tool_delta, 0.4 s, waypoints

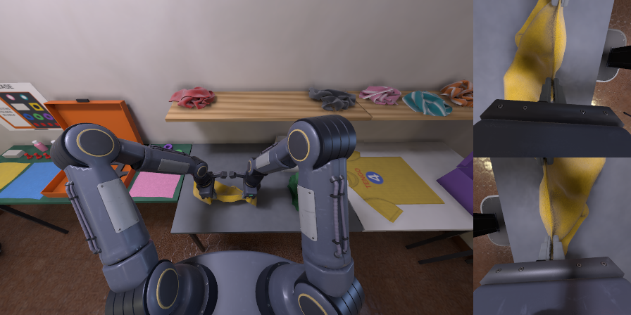R 37 685 371, -21 98 -1, -1 0 100, 4. L -107 687 371, 20 98 0, 0 0 -100, 4. Base. Head 0 48. Camera 773, 0 74 67, 100 0 0

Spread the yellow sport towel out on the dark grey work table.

R521520446501500495498 L503484442501500494498 B500500500 E501500
